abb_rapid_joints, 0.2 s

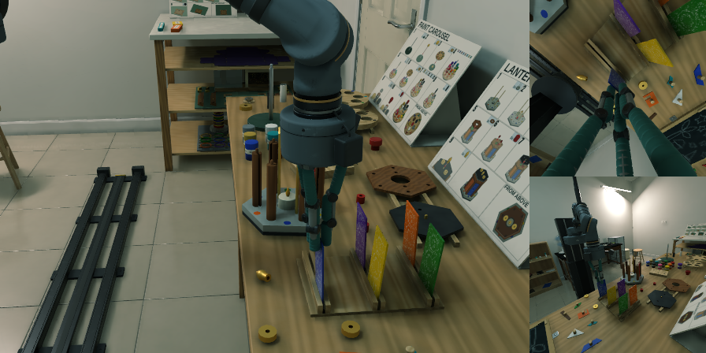R joints -2 19 72 49 -17 66 55, 711 -141 938, 5 0 -100, 100 -1 5, 8. Torso joints 892. Base. Camera 564 -799 1360, 9 90 -43, 99 -10 0
MoveAbsJ [-2.3,19.4,72.4,48.5,-17.1,66.2,54.6], vmax, fine, tool0;
g_MoveTo 7.6;
Set_torso [891.8];
Set_base [0.0,0.0,0.0];

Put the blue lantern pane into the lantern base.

MoveAbsJ [-2.4,19.5,71.2,49.1,-17.3,66.9,54.4], vmax, fine, tool0;
g_MoveTo 0.0;
Set_base [0.0,0.2,0.0];
